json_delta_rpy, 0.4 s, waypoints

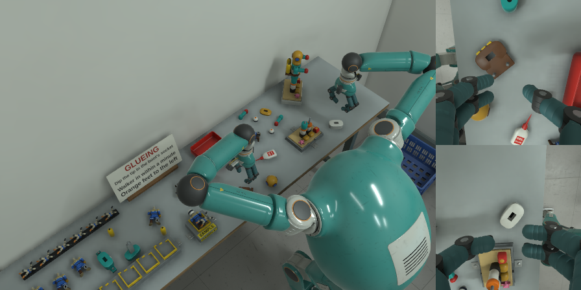R 358 -345 120, -1 -1 -100, -100 1 1, 29, tips 0 -24 130, 12 23 131, -12 22 130. L 386 164 98, -1 -1 -100, 100 1 -1, 35, tips 0 26 145, 12 -26 147, -12 -26 147. Base. Camera -266 797 1475, 47 -38 -80, -65 -76 -3

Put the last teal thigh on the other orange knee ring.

{"right": {"position": {"x": -0.1, "y": 0.0, "z": -0.1}, "rotation": {"roll": -0.1, "pitch": 0.0, "yaw": 0.0}, "thumb": {"thumb_x": 0.0, "thumb_y": -0.6, "thumb_z": 0.1}, "index": {"index_x": 0.0, "index_y": 0.4, "index_z": 0.0}, "middle": {"middle_x": 0.0, "middle_y": -0.4, "middle_z": -0.1}}, "left": {"position": {"x": -4.3, "y": 113.7, "z": -24.5}, "rotation": {"roll": 0.0, "pitch": -0.1, "yaw": 0.3}, "thumb": {"thumb_x": 0.0, "thumb_y": 0.1, "thumb_z": 0.0}, "index": {"index_x": 0.0, "index_y": -0.1, "index_z": -0.1}, "middle": {"middle_x": 0.0, "middle_y": -0.1, "middle_z": -0.1}}, "base": {"forward": 0.0, "left": 0.1, "turn_left": 0.0}}
